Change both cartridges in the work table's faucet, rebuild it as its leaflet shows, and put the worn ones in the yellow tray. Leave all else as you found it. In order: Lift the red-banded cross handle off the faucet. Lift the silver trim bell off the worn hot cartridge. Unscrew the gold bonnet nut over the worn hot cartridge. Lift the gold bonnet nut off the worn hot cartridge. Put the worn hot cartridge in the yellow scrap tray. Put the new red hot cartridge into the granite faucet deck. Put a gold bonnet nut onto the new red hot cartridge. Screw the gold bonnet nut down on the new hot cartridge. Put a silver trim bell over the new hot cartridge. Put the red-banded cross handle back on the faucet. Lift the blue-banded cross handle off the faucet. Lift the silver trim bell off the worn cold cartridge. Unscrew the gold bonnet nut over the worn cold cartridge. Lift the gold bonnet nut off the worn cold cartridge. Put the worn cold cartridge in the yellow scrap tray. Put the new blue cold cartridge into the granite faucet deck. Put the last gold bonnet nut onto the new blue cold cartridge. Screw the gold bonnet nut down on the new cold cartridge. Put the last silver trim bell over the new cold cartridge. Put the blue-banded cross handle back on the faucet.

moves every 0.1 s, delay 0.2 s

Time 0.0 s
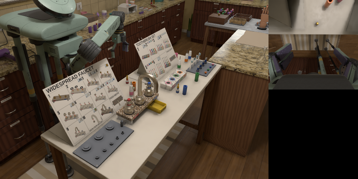C532 R475651606500600500444500417120e443610524

hold
R499494501e504502501
R498485501e511506502
R493478505e518508506
R487475509e518504510
R481479513e517501513
R477487516e516500514
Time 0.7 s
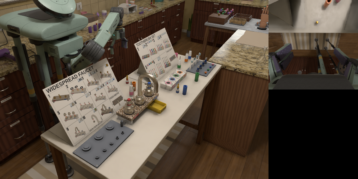C532 R472642608500600500444500417120e449613526

R479494514e509497511
R485497510
R492499505
R497500502
hold
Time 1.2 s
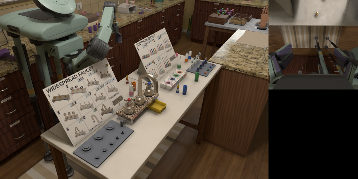C532 R463638614500600500444500417120e453611531

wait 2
B500499500
B500496500
B500493500
B500491500
B499489501
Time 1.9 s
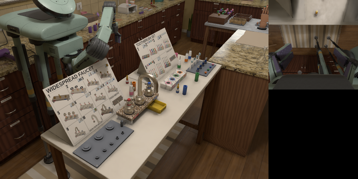C532 R462639613500600500444500417120e452611530

B499487501
B500484501
B500482500
B499480501
B499477501
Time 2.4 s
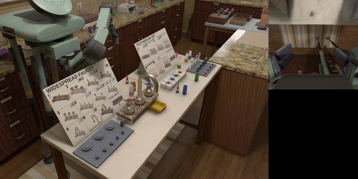C532 R457638607500600500444500417120e447611523

B499475501
B499473501
B499471501
B499469501
B499468501
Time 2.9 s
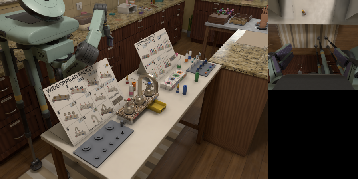C532 R449639596500600500444500417120e439611512

B499466501
B499464502
B499462502
B499461502
B499461501
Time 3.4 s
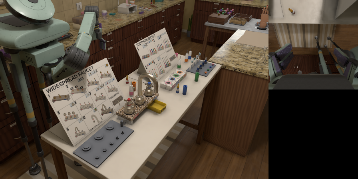C532 R438638581500600500445500417120e429611497

B499460501
B498457502
B498456502
B499455502
B499456501
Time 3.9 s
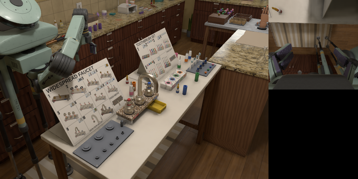C532 R424638563500600500445500416120e416611479

B499456502
B498454502
B498455502
B498454502
B499455502
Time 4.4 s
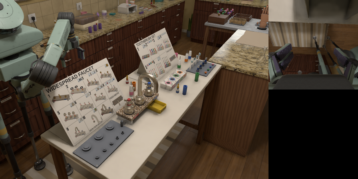C532 R410638543500600500446500416120e402611460

B499455501
B499455501
B499455502
B498456502
B498458502
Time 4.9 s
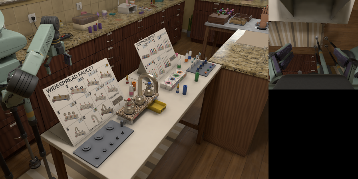C532 R396638523500600500446500416120e389611440

B499458502
B499459502
B499459501
B499460501
B499462501
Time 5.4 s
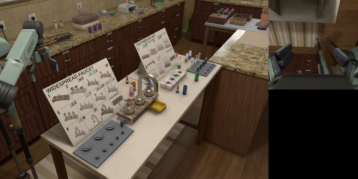C532 R384639507500600500447500415120e379611425

B499463502
B499466502
B499467501
B499469501
B499471501
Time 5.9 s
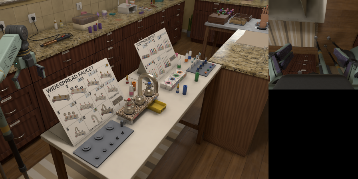C532 R373638491500600500447500415120e368611408

B499473501
B499475501
B499476501
B499478501
B499481501
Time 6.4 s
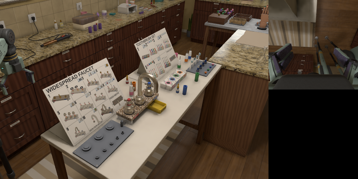C532 R365638478500600500448500415120e359611396

B499484501
B500487500
B500489500
B500491500
B500493501
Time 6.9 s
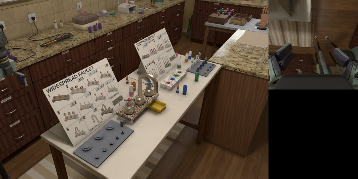C532 R359638471500600500448500415120e354611388

B500495500
hold
B502499501
B505497503
B510493504
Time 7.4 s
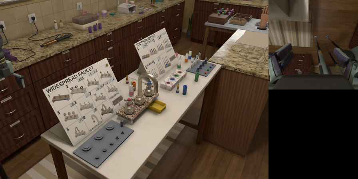C532 R358638469500600500448500415120e352611385

B515490505
B520488507
B524486509
B528482511
B531480513
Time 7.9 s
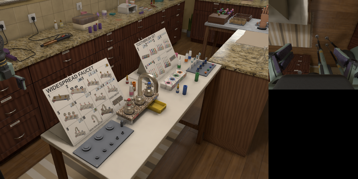C532 R362638463500600500450500414120e357611380

B535478514
B539476515
B543474516
B546472518
B550470519
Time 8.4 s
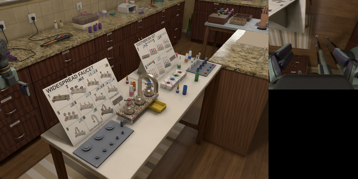C532 R374638447500600500455500411120e375611363

B552468520
B554467521
B557465522
B558465522
B561463523
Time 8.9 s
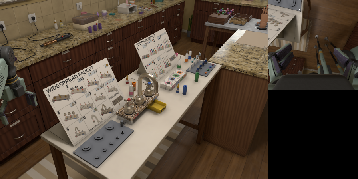C532 R391638426500600500462500408120e398611343

B561463523
B562462524
B562462524
B562462524
B563462524
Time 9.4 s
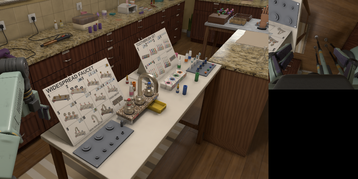C532 R413638404500600500470500404120e428611322

B563462524
B562463524
B562463524
B559464523
B557465522
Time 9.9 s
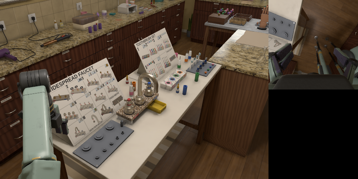C532 R435638386500600500479500402120e453611307

B555466521
B553468520
B550470519
B548471519
B545472518
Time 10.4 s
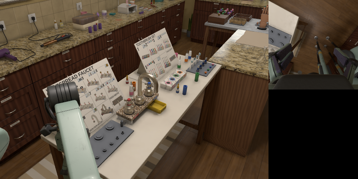C532 R460638369500600500487500401120e489611290

B541474516
B537477514
B534479513
B531481512
B526484510
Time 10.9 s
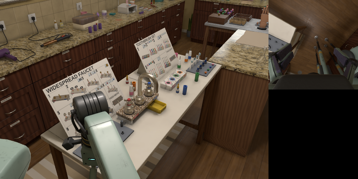C532 R477638358500600500493500400120e511611281

B522487508
B517489507
B513491505
B509494503
hold
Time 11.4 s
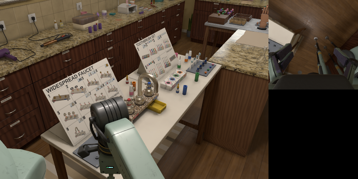C532 R487639353500600500496500400120e522611277

B502499502
B504498505
B509495510
B515492514
B519489518
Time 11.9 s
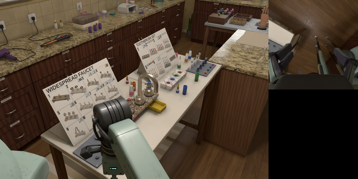C532 R488638353500600500498500400120e524611277

B523487522
B528485527
B532484530
B536481534
B538480538
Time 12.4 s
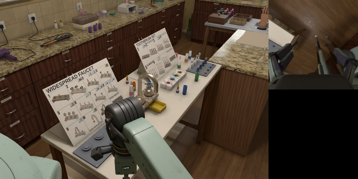C532 R495638354500600500506500400120e536611281

B543478542
B546476545
B549475547
B553473551
B554473552
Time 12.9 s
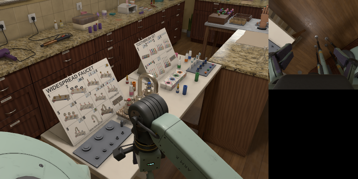C532 R509638356500600500521500402120e560611290

B558471556
B560470557
B561469559
B562469560
B564469562
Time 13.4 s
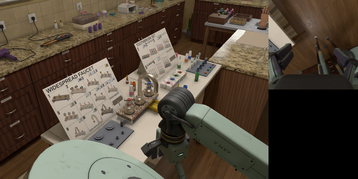C532 R526638363500600500542500409120e589611310

B565468562
B567467564
B567467564
B567467564
B565468562
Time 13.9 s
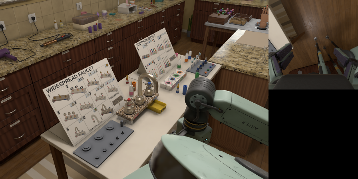C532 R543638376500600500562500422120e617611338

B566468564
B564469562
B562469560
B561469559
B560470557
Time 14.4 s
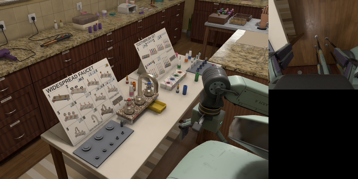C532 R557638393500600500580500440120e640611380

B558471555
B554473552
B550475549
R499500499 B547476546
B544477543
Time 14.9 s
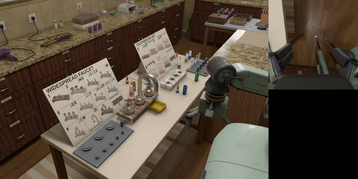C532 R565638408500600500590500456120e648611407

B541479539
B537480536
B533482533
B529485528
B525487524
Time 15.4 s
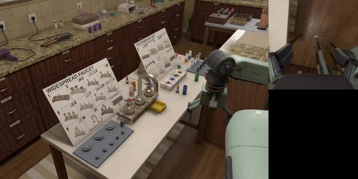C532 R569639421500600500596500471120e652611434

B521489520
B516491516
B511493511
B506496507
B503498503
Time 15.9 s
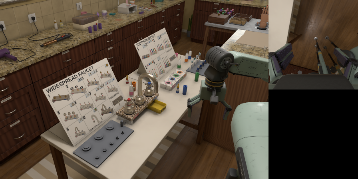C532 R570639428500600500598500478120e651611449

hold
hold
hold
B502499502
B507496508
B514492517
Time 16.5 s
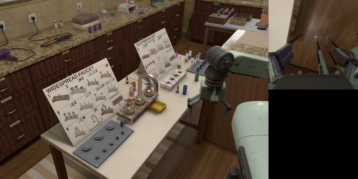C532 R571639429500600500598500479120e651611451

B522488527
B530485536
B536482543
B542479551
B547476557
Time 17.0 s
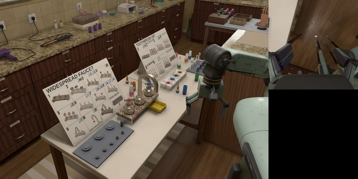C532 R569638433500600500599500487120e648611462

B552474562
B556473566
B560472571
B561472572
B562471574
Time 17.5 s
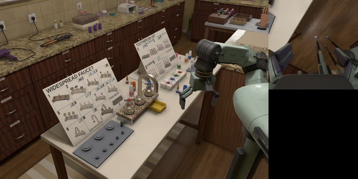C532 R565638446500600500600500510120e635611492

B563470575
B561471573
B560471572
B558472569
B552475563
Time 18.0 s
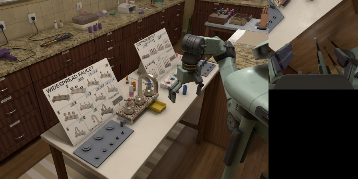C532 R554639461500600500593500537120e609611524

B549476559
B544478553
B537481544
B531484538
B524488530
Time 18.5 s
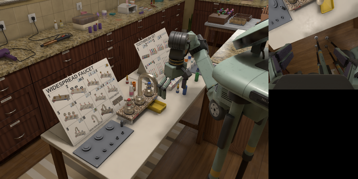C532 R542639472500600500581500559120e577611548

B516492520
B508495510
hold
hold
hold
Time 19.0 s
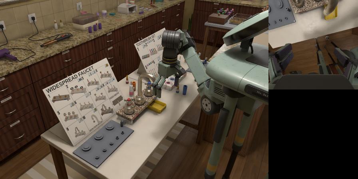C532 R537639474500600500576500565120e568611552

hold
hold
R491502504500502500460
R480505509500505500460
R468508516500509500460
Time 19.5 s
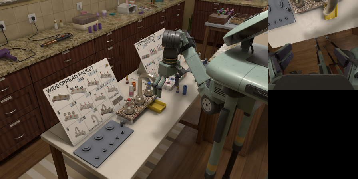C532 R537639474500600500576500565120e568611552

R459510521500513500460
R451512524500517500461
R446513526500519501500e484514501
R446516526500519501500e480517501
R449518524500518501500e484511498
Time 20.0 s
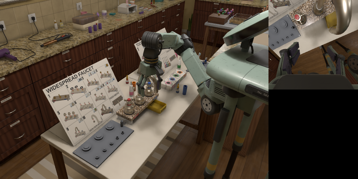C532 R513644486501600500591499542078e564616553

R459518519501515501500e489507498
R469517515501511501500
R481515509500506502500
R491511504500503502500
R497505502
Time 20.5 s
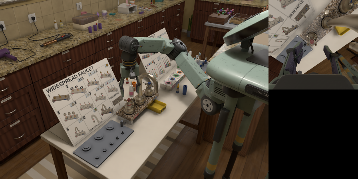C532 R493654496501600500598499519066e557621552

R499502500
hold
hold
hold
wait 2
R499509500
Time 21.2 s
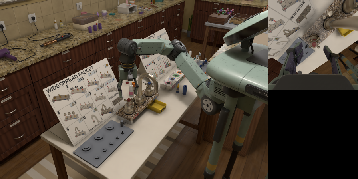C532 R492656496500600500598500518066e557622553

R498518500
R499524500
R500525499
R500521500
R500514500
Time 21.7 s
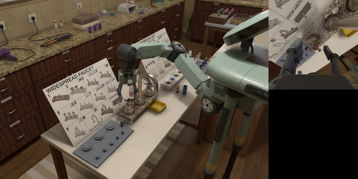C532 R491665496500600500598500518066e557626555

R500506500
hold
R500500500
hold
R500500500500500499460
hold
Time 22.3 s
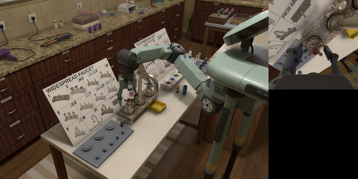C532 R491669496500600500598500519066e557628556

hold
hold
hold
hold
hold
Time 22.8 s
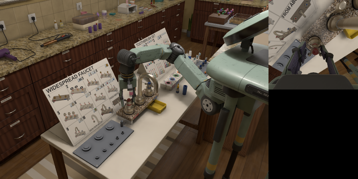C532 R491669496501600500598499519041e556628556

hold
hold
hold
R499498500
R499490500
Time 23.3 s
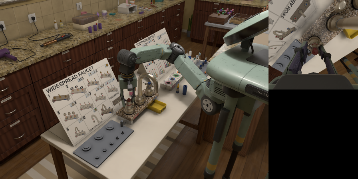C532 R492669496501600500598499519037e556628556

R499479501
R498473505
R496469513
R493472526
R490477540
